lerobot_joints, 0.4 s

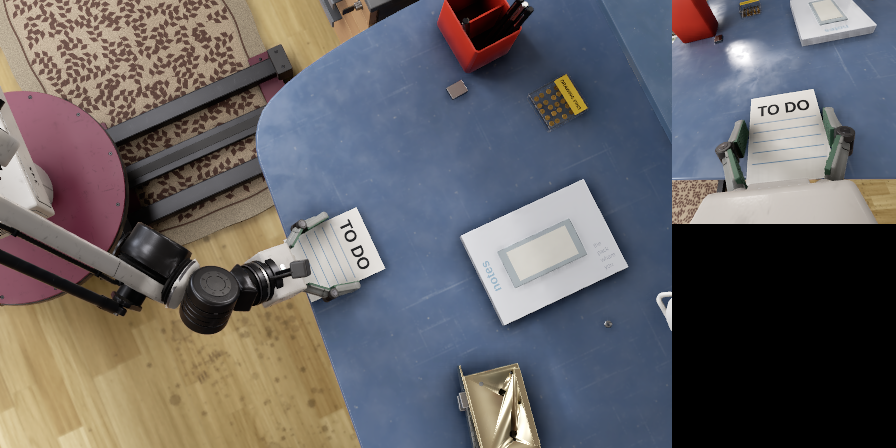R joints 55 42 158 49 62 112, 551 -457 767, 82 0 -57, 0 -100 0, 104. Torso joints 186. Camera 465 -599 2202, 7 13 -99, 91 -42 1
{"j1.pos": 55.2, "j2.pos": 42.2, "j3.pos": 157.9, "j4.pos": 49.4, "j5.pos": 62.0, "j6.pos": 111.8, "grip.pos": 82, "t1.pos": 186.0}

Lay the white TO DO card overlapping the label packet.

{"j1.pos": 54.8, "j2.pos": 38.2, "j3.pos": 153.3, "j4.pos": 49.3, "j5.pos": 61.6, "j6.pos": 112.1, "grip.pos": 82, "t1.pos": 186.0}
